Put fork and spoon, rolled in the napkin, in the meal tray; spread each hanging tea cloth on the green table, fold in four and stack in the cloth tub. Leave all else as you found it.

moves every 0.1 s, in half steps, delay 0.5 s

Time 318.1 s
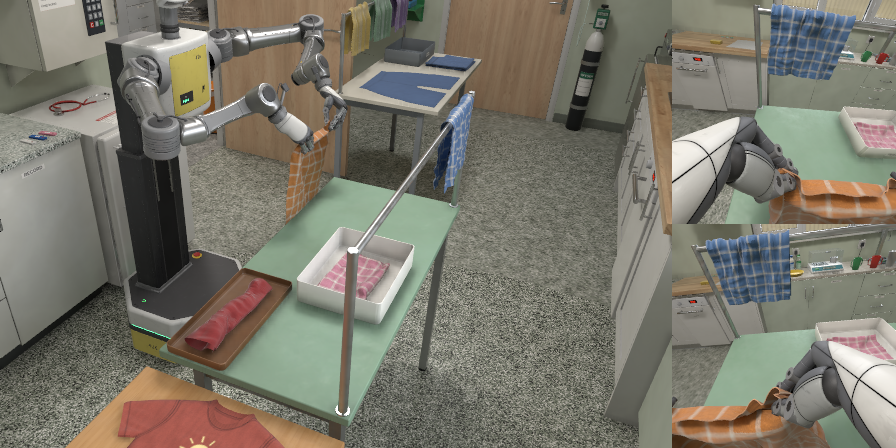C531 R485691697524579556576521438000t517543635i526555636m505552636r488551632e385659627 L503691739476579444403479512000t517456635i526446636m506448636r489449632e480634859

Rt503529487 Lt503471487 B517501500
Rt503529487 Lt503471487 B527501500
Rt503529487 Lt503471487 B535501500
Rt503529487 Lt503471487 B542501500
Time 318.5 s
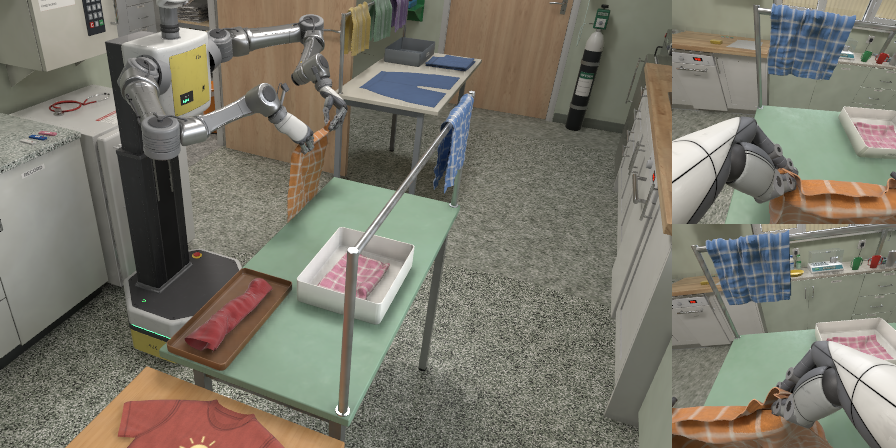C531 R486691696524579556576521438000t517543635i526555636m505552636r488551632e385659627 L503691739476579444403479512000t517456635i526446636m506448636r489449632e480634859

R499500498t503529487 L500498500t503471487 B547501500
Rt503529487 Lt503471487 B551501500
Rt503529487 Lt503471487 B552501500
Rt503529487 Lt503471487 B552501500
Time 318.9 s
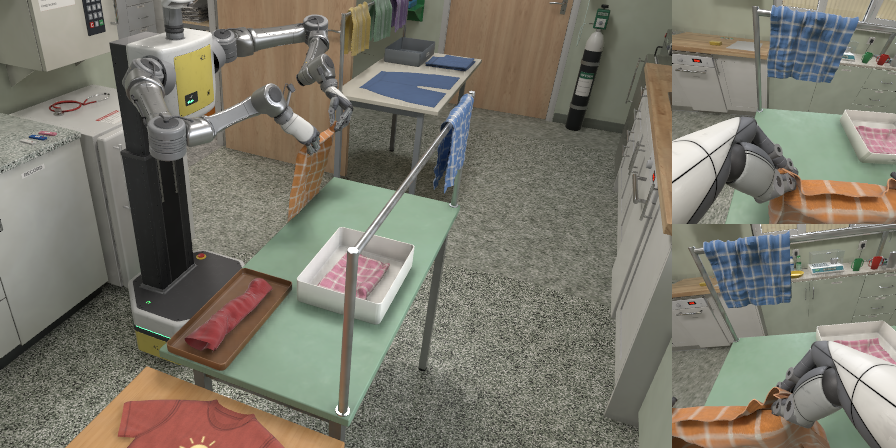C531 R495691693524579556576521438000t517543635i526555636m505552636r488551632e394659624 L513691735476579443403479512000t517456635i526446636m506448636r489449632e490634855

Rt503529487 Lt503471487 B551501500
Rt503529487 Lt503471487 B547501500
Rt503529487 Lt503471487 B541501500
Rt503529487 Lt503471487 B534501500
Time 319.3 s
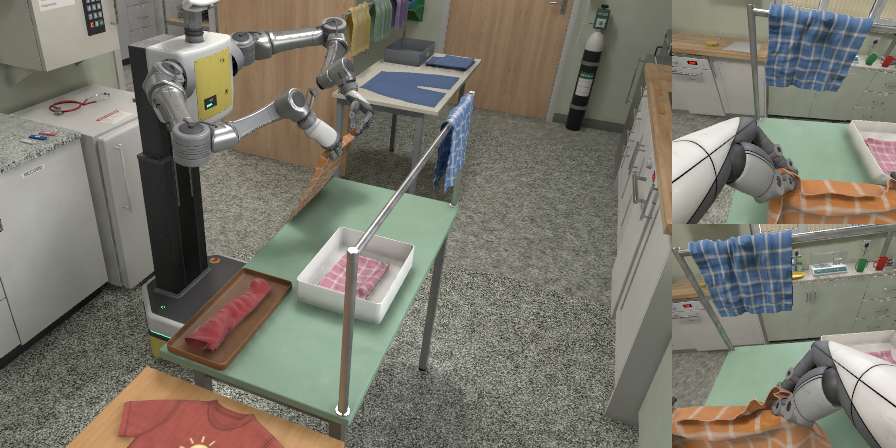C531 R514691685524579556576521438000t517543635i526555636m505552636r488551632e413659616 L532691727476579444403479512000t517456635i526446636m506448636r489449632e508634848

Rt503529487 Lt503471487 B526501500
Rt503529487 Lt503471487 B517501500
Rt503529487 Lt503471487 B508500500
Rt503529487 Lt503471487
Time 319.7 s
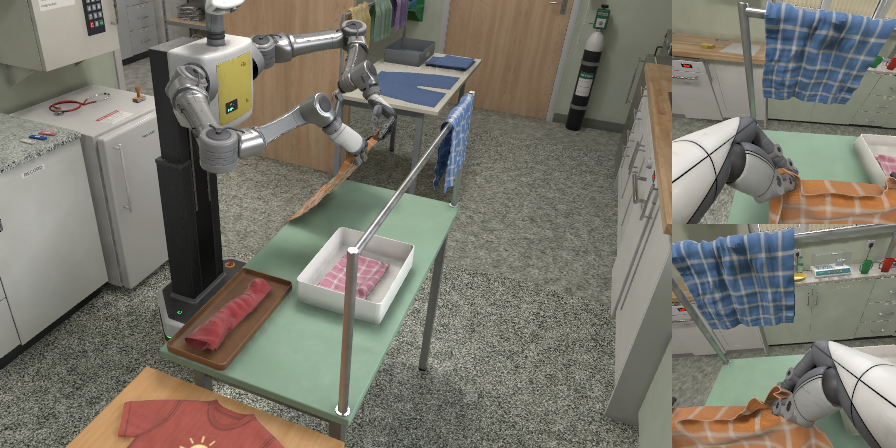C531 R532691678524579556576521438000t517543635i526555636m505552636r488551632e431659609 L550691720476579444403479512000t517456635i526446636m506448636r489449632e526634840

Rt503529487 Lt503471487
Rt503529487 Lt503471487
Rt503529487 Lt503471487
Rt503529487 Lt503471487
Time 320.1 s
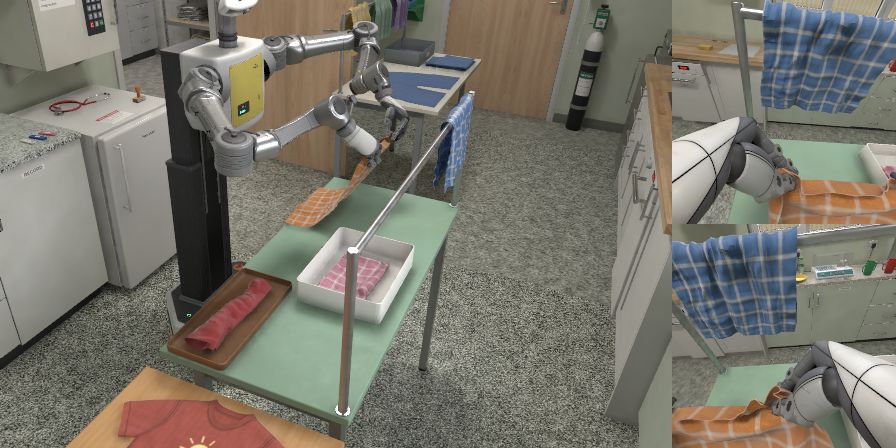C531 R539691675524579556576521438000t517543635i526555636m505552636r488551632e438659606 L557691717476579444403479512000t517456635i526446636m506448636r489449632e533634838

Rt503529487 Lt503471487
Rt503529487 Lt503471487
Rt503529487 Lt503471487
Rt503529487 Lt503471487
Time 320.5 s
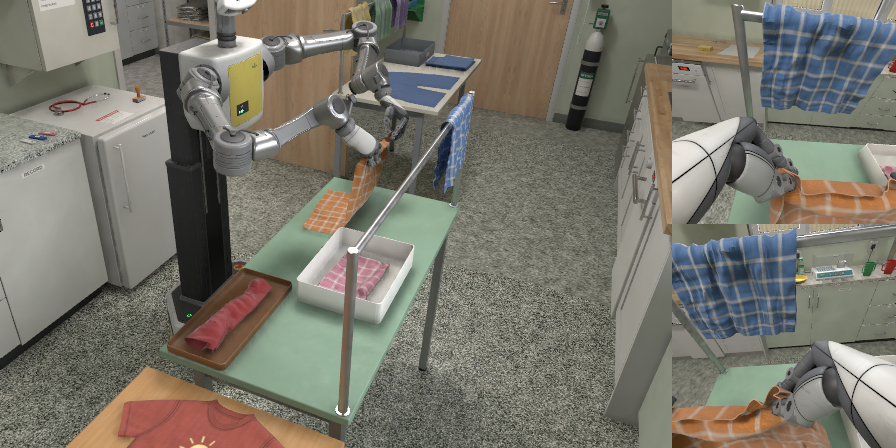C531 R539691675524579556576521438000t517543635i526555636m505552636r488551632e438659606 L557691717476579444403479512000t517456635i526446636m506448636r489449632e533634837

Rt503529487 Lt503471487
Rt503529487 Lt503471487
Rt503529487 Lt503471487
R498504501t503529487 L498504501t503471487
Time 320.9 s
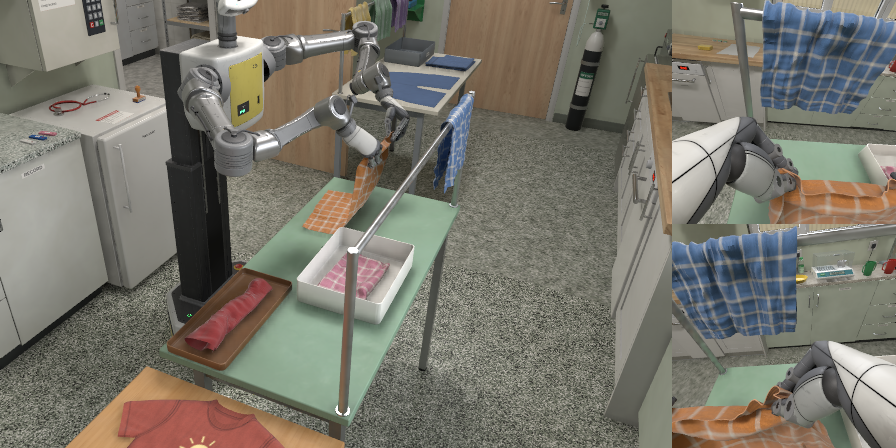C531 R539691675524579556576521438000t517543635i526555636m505552636r488551632e438659606 L557691717476579444403479512000t517456635i526446636m506448636r489449632e533634837

R500512500500504500500t503529487 L499512498500496500500t503471487
R505526496498506501500t503529487 L505526496502494499500t503471487
R510538492499510503500t503529487 L511538494503490501500t503471487
R515552489499512503500t503529487 L514552491503488501500t503471487
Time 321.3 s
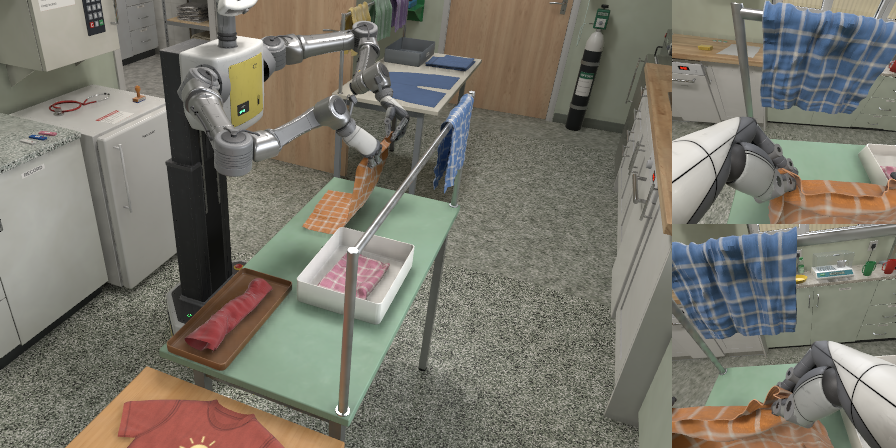C531 R539691675524579556576521438000t517543635i526555636m505552636r488551632e438659606 L557691717476579444403479512000t517456635i526446636m506448636r489449632e533634837

R518560490499514503500t503529487 L520560489503486501500t503471487
R522564489499516503500t503529487 L521564487502484499500t503471487e514546464
R525566488499516503500t503529487 L525564486504482499500t503471487
R527562485499516503500t503529487 L527564485504482499500t503471487
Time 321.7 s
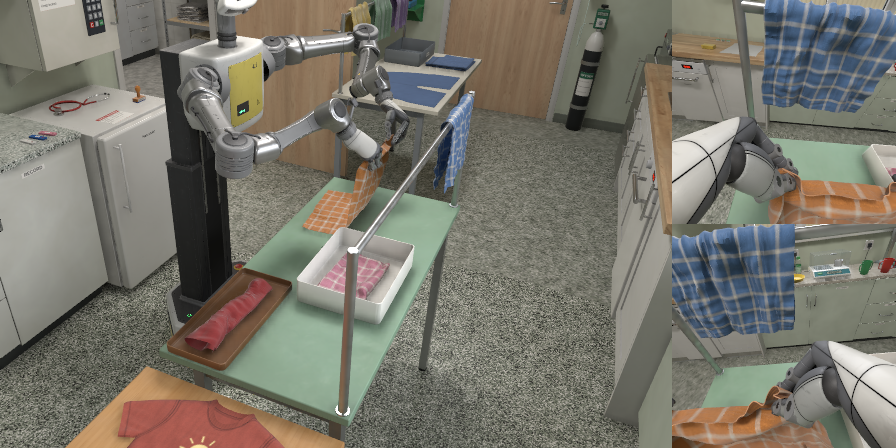C531 R540696674526580555573521435000t517543635i526555636m505552636r488551632e439663607 L558696716478579443403479508000t517456635i526446636m506448636r489449632e535638835

R529562484497518503500t503529487e524536524 L529564484503482501500t503471487
R531560486496518501500t503529487e525536525 L533560485503482501500t503471487
R535558484496518501500t503529487e526536529 L535556484504484499500t503471487
R537556484499518503500t503529487e527532531 L536556482504482499500t503471487
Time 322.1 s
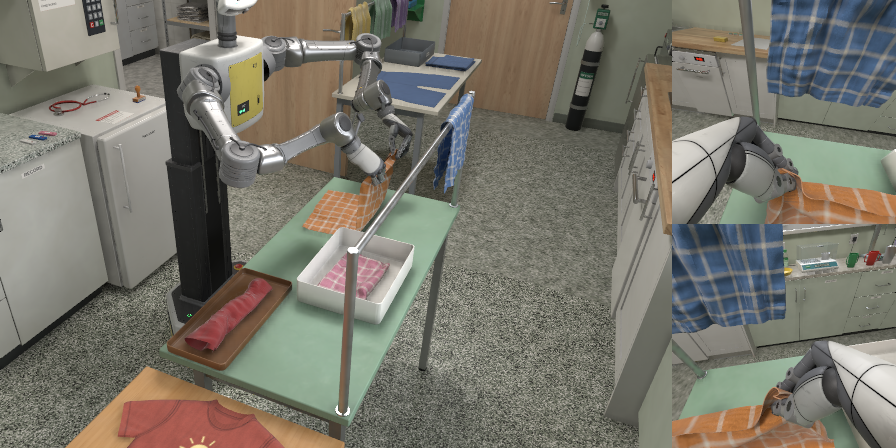C531 R546709671530580551566522428000t517543635i526555636m505552636r488551632e442671611 L563709714483580443402478497000t517456635i526446636m506449636r489449632e537646829

R537556484499518503500t503529487 L536556482504482499500t503471487
R539556483498518501500t503529487 L538554481502482499500t503471487e501540451
R541552483498520501500t503529487 L541552483502480499500t503471486e500538448
R544548481497520499500t503529487 L544550481501480497500t503471486e497540446
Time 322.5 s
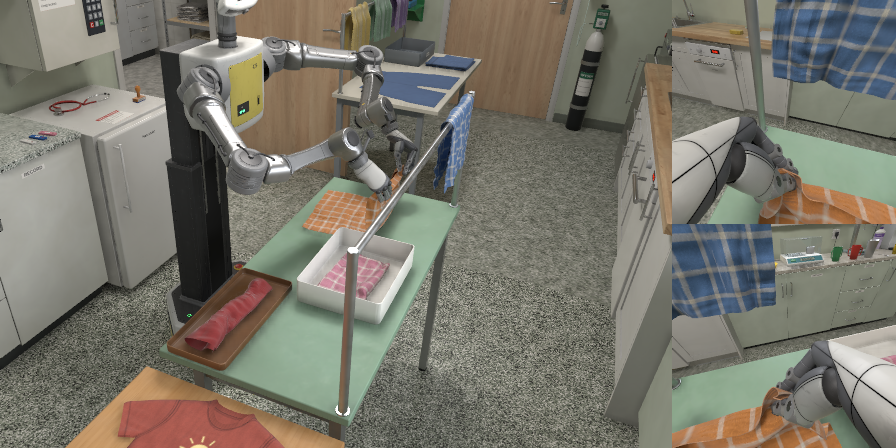C531 R553722668534582546556522420000t517543635i526555636m505552636r488551632e446678616 L571722710490582443404477485000t517456635i526446636m506449636r489449632e538656821

R548546478497520499500t503529487 L548546478501480496500t503471487e495542441
R546540479497518499500t503529487 L546540479501482496500t503471487e494536443
R543532482497516499500t503529487 L541532483499484498500t503471487e493530447
R533522485497514497500t503529487 L532524488499486498500t503471487e494522456
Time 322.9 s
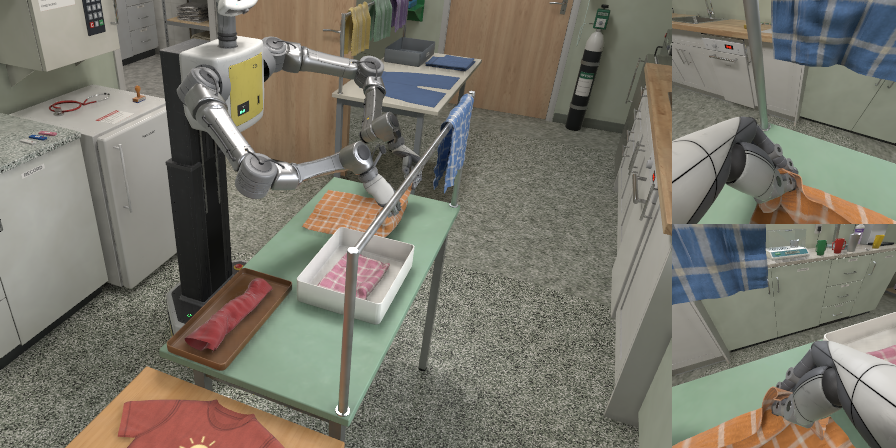C531 R561734664538583541545522414000t517544635i526555636m505552636r488551632e452684623 L579734706497583444406478473000t517456635i526446636m506449636r489449632e539664812

R523514488497510497500t503529487 L522514491499490498500t503471487
R511508494499506498500t503529487 L513506496501494497500t503471486
R503500497t503529487 Lt503471486
Rt503529487 Lt503471487
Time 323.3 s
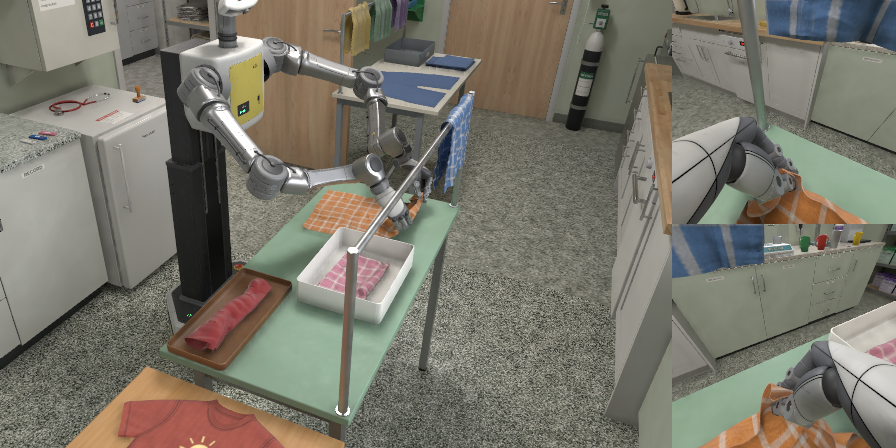C531 R571743660543583535534521408000t517544635i526555636m505552635r488551632e458689631 L589743702505583444410479461000t517456635i526446636m506449636r489449632e538671802

R497496499t503529487 L498498501t503471487
Rt503529487 Lt504471487
Rt503529487 Lt503471487
R499500498t503529487 L501500502t503471486
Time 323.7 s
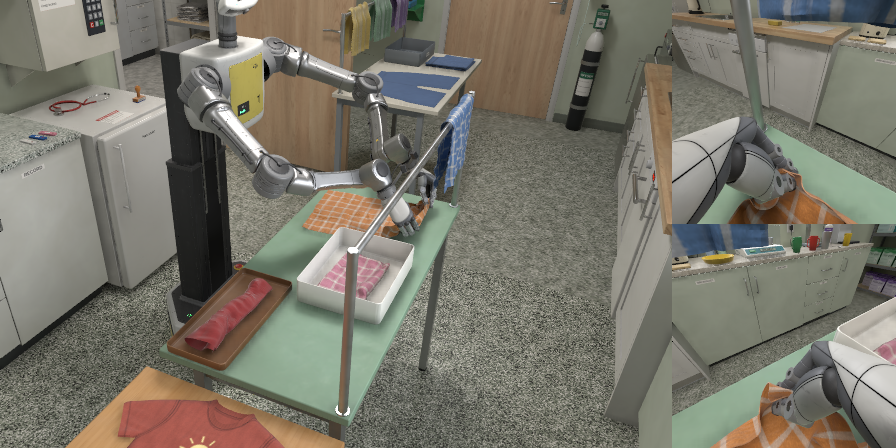C531 R575746658545583533530520407000t517544635i526555636m505552635r488551632e461690635 L593745700508583445412480457000t517456635i526446636m506449635r489449632e537673797

R503502497t503529487 L504502499t504471486
R509506495t503529487 L510506497t504471487
R513508494t503529487 L513506496t504471487
R511506494t503529487 L511506496t504471487
R505502496t503529487 L506502498t504471487
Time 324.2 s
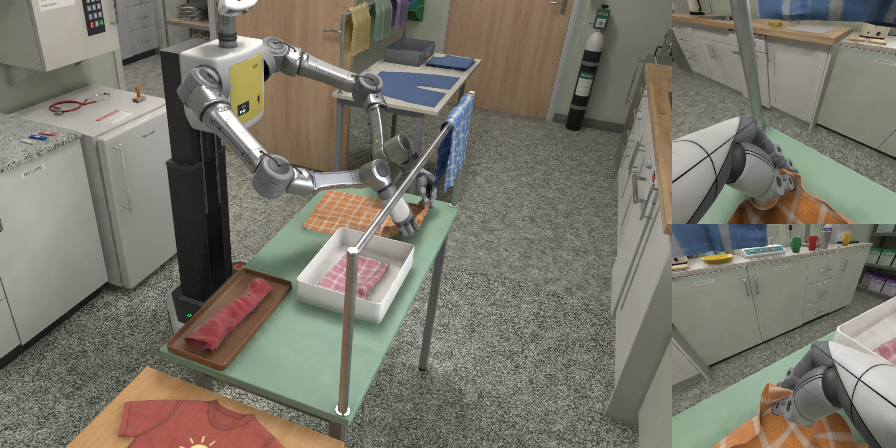C531 R575746658546583533530520407000t517544635i526555636m505552635r488551632e461690635 L593746700508583445412480457000t517456635i526446636m506449635r489449632e537673797

R502498499t503529487 L502500499t504471487
Rt503529487 Lt504471487
Rt503529487 Lt504471487
Rt503529487 Lt504471487
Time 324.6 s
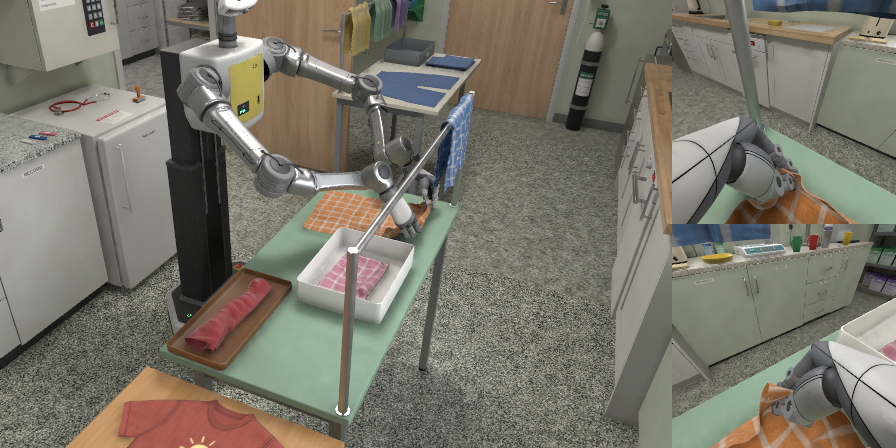C531 R578747657545583533530520407000t517544635i526555636m505552635r488551632e462690637 L596747699508583445412480457000t517456635i526446636m506449635r489449632e537674795

Rt503529487 Lt504471487
R497498499t503524489i496486494m501494496r500503500 Lt503475489i495514494m500505497r500497500
Rt499505496i499503499m502510500r500512501 L499498503t499495496i499495501m501489500r500485502
R499498496t496481500i500522501m501524501r500525502 L501496502t497518499i500477501m500474500r500475501
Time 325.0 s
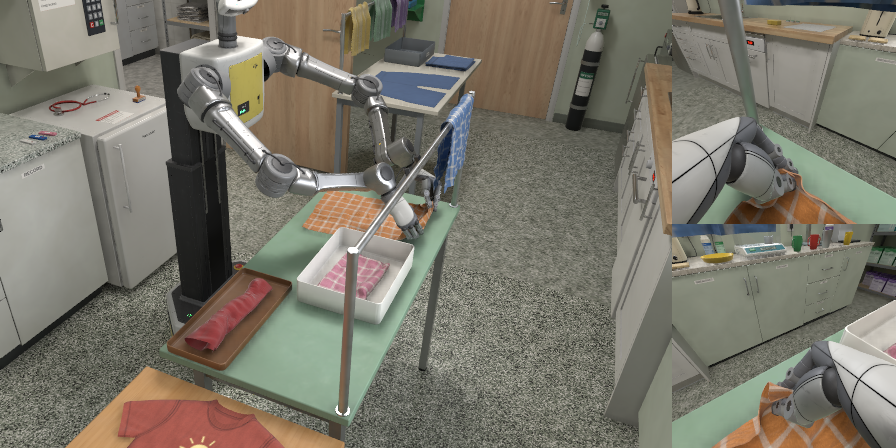C531 R579748657546583533530520407000t517544635i526555636m505552635r488551632e463690637 L596748699508583445412480457000t517456635i526446636m506449635r489449632e536674794

R502496493t495472501i500527500m500527501r500525500 L505496503t496526500i501474500m500470502r500474500
R503494491t495471501i499524500m499519500 L506494500t495529501i499476499m499480500r500484499
R503494491t498485500i499513499m500513499r500509498 L506496500t497516500i499486498m500488499r500491499
R503494489t499496499r500507499 L506496500t499505500i499494499r500493499
R503494489 L504494501
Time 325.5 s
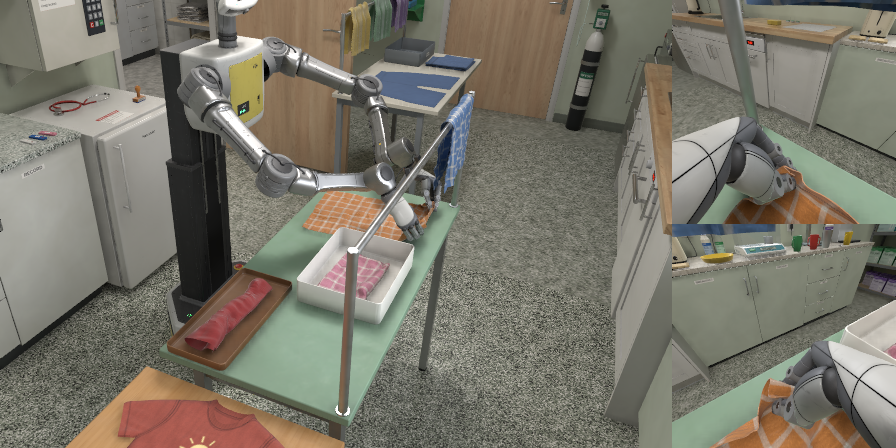C531 R579748656546583533530520407001t517543633i525560636m507561636r488563633e463690637 L597748699508583445412480457001t517457633i525440637m507439635r488436633e536674794

R503494489t500501500 L504494501m500499500
R503494489 L505494503r500499500
R503494489 L505494503
R501494489 L505494503
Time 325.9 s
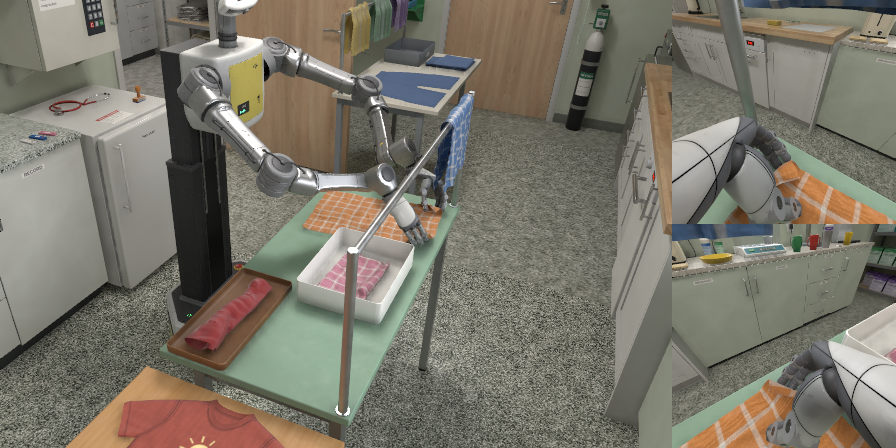C531 R580747654546583533530520407052t513516634i524585636m506583635r488582631e463690637 L599747699508583445412480457052t513484634i525416635m507416635r488418632e537674794

R501494489 L505494503
R501494489 L504494501
R501494489 L504494501
R499496490 L503494501
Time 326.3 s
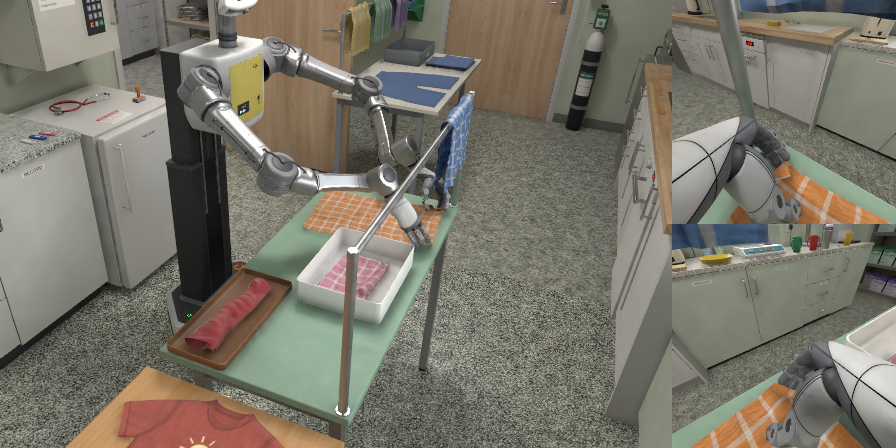C531 R581746652546583533530520407052t513517634i524585636m507585635r488585631e464689637 L600747699508583445412480457052t513483634i525415635m507415635r488414631e537674793

R498496492 L501494502
R499496496 L499494503
R499496498
R498496501
